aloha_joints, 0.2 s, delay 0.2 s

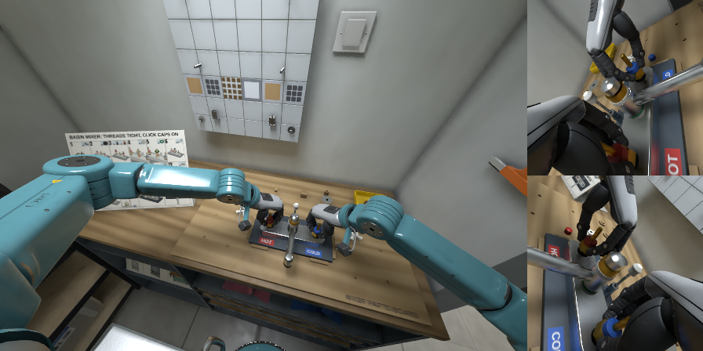R joints 51 35 -60 110 44 -66 18, 468 -73 79, 0 0 -100, 70 71 0, 17, tips 15 31 124, 24 63 125, 6 62 126. L joints 80 41 -96 109 54 -45 29, 468 79 79, 0 1 -100, -64 77 1, 16, tips 16 -30 123, 24 -61 125, 6 -62 125. Torso joints 316. Base. Camera 146 20 578, 72 18 -67, 24 -97 0
[1.390, 0.707, -1.671, 1.901, 0.948, -0.791, 0.512, 0.17, 0.016, -0.030, 0.123, 0.024, -0.061, 0.125, 0.006, -0.062, 0.125, 0.885, 0.603, -1.049, 1.925, 0.769, -1.149, 0.318, 0.17, 0.015, 0.031, 0.124, 0.024, 0.063, 0.125, 0.006, 0.062, 0.126, 0.316, 0.000, 0.000, 0.000]

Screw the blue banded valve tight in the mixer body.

[1.445, 0.652, -1.693, 1.647, 1.714, -0.753, -0.608, 0.02, 0.017, -0.046, 0.119, 0.022, -0.052, 0.122, 0.006, -0.056, 0.122, 0.788, 0.460, -1.022, 1.998, 0.325, -1.496, 0.897, 0.02, 0.017, 0.049, 0.119, 0.022, 0.055, 0.123, 0.006, 0.053, 0.122, 0.315, 0.000, 0.000, 0.000]
